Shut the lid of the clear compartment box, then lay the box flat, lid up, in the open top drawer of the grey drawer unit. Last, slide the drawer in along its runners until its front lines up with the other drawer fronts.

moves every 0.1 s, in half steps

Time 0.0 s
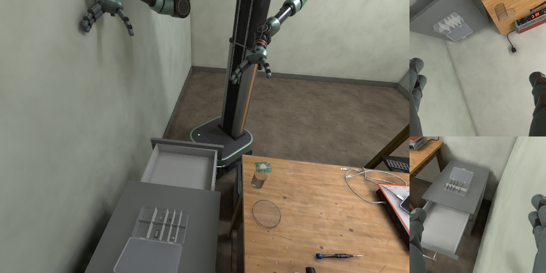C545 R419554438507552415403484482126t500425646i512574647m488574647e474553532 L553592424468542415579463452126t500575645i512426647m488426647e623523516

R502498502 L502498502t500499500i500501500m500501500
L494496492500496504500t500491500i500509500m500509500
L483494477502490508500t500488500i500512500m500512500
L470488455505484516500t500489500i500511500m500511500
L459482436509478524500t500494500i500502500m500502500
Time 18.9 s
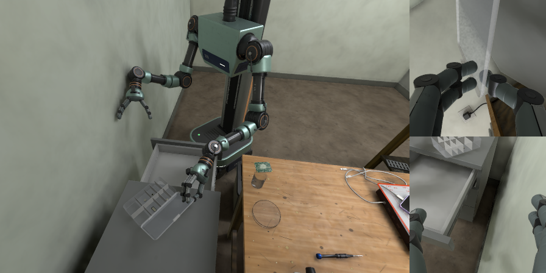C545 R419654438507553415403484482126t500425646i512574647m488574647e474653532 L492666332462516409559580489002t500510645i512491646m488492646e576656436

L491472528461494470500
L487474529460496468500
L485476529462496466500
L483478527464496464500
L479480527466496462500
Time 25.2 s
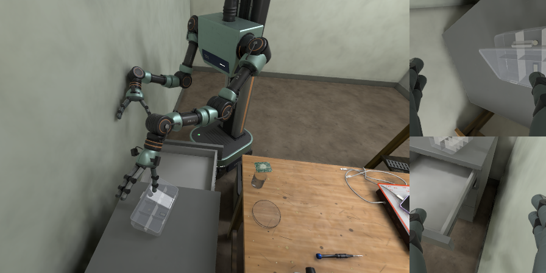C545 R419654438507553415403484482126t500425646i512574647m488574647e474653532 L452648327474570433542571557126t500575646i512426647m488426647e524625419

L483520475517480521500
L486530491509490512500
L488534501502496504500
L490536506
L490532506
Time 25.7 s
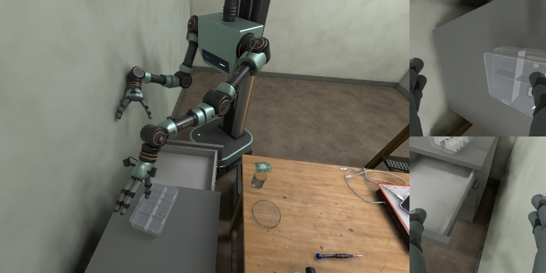C545 R419654438507553415403484482126t500425646i512574647m488574647e474653532 L448657324473572436528569566126t500575646i512426647m488426647e520618417

L494526506
L496522504
L500520504
L502522504
L502524502t500503499
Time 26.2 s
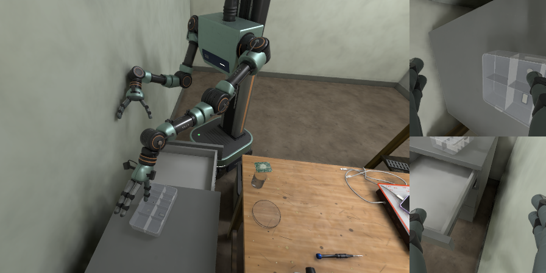C545 R420654438507552415403484482126t500425646i512574647m488574647e474653533 L446662325473572436528569566126t500572647i512426647m488426647e519616417

L502524502t500505498
L504520502t500506498
Lt500507497
Lt500509497
Lt500510496
L504516502
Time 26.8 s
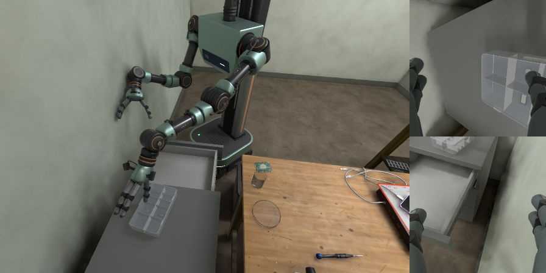C545 R419654438507552415403484482126t500425646i512574647m488574647e474653532 L446662324473572437529569567126t500571647i512426647m488426647e518614417

L502502500t500511495
L500486500t500511495
L502480500498498502500t500509496
L504478502500494506500t500501499
L510484506505484514500t500496502
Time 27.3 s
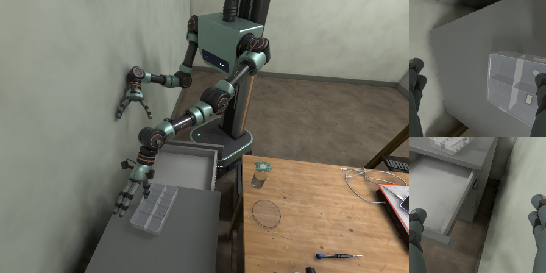C545 R419654438507553415403484482126t500425646i512574647m488574647e474653532 L446659324473572437524569568126t500581643i512426647m488426647e519615417

L514492509507472522500t500494503
L519502511512460531500
L519510513516452539500
L521514513518448543500
L523516513518446543500
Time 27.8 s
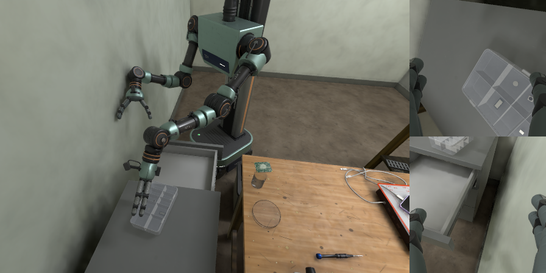C545 R419654438507553415403484482126t500425646i512574647m488574647e474653532 L450661327475572436477560577126t500576646i512426647m488426647e522623419

L523518513518444545500
L523518515516444545500
L523518515516444543500
L523518515518444545500
L521516513518448543500
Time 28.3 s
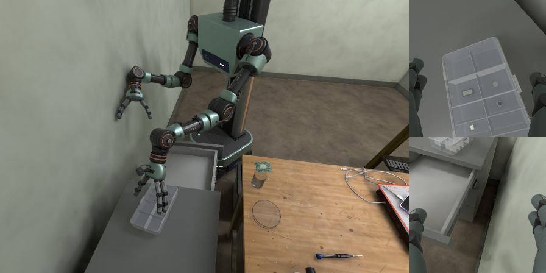C545 R419654438507552415403484482126t500425646i512574647m488574647e474653532 L457667330479573435418522552126t500575646i512426647m488426647e527631422

L521516511516452539500
L516512509511462529500
L510508508507474520500
L504502506505486512500
hold
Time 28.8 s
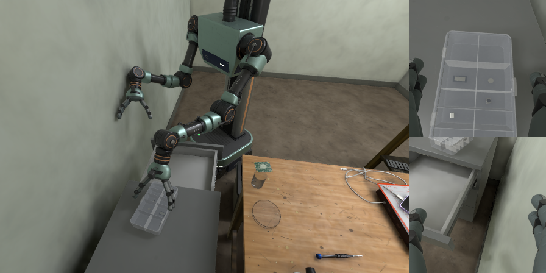C545 R419654438507553415403484482126t500425646i512574647m488574647e474653532 L459670332480574436404500530126t500575646i512426647m488426647e529634423

hold
hold
L502504504
L502512506
L502522508500502500500
L504530508
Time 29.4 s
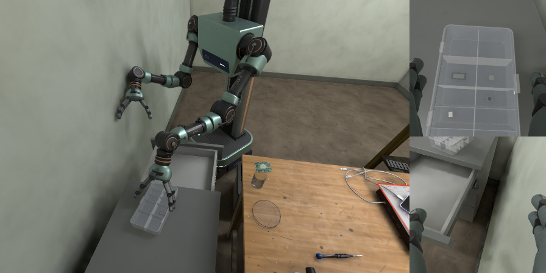C545 R419654438507553415403484482126t500425646i512574647m488574647e474653532 L460674333480574436405500530126t500575646i512426647m488426647e530635424

L504530506
L502528504
L500520504
L500512502
L502506502
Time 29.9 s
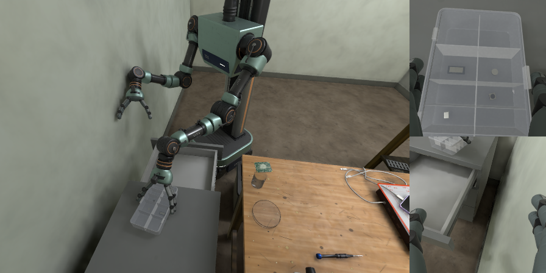C545 R419654438507553415403484482126t500425646i512574647m488574647e474653532 L460681333480574436405500530126t500575646i512426647m488426647e530637425

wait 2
Lt500495500i500504500m500504500
Li500505500m500505500
Lm500505500
Lt500496500i500504500m500505500
L500496502t500496500i500504500m500505500
Lt500501500i500504500m500499500
Li500504500m500498500
